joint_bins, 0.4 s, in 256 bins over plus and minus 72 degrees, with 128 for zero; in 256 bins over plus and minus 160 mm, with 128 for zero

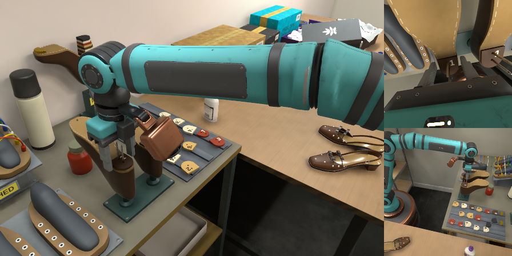R joints 4 17 83 0 80 -167, 823 -60 158, 0 0 -100, -29 -96 0, 57. Base. Camera 489 389 622, 27 -77 -57, -93 -35 3

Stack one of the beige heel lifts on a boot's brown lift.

128 127 121 128 135 128 133 128 128 128
